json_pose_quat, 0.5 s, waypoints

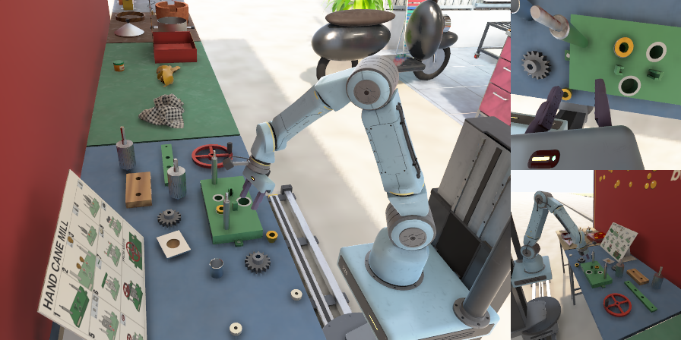R 458 -229 920, 38 12 -92, 32 -95 1, 51. Base. Camera 686 677 1650, -22 -79 -57, -97 24 5
{"arm": {"position": [0.458, -0.229, 0.920], "rotation": [0.028, -0.966, -0.160, -0.203], "gripper": 0.051}, "base": [0.000, 0.000, 0.000]}

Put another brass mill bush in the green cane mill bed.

{"arm": {"position": [0.387, -0.170, 0.852], "rotation": [0.020, -0.970, -0.138, -0.197]}}
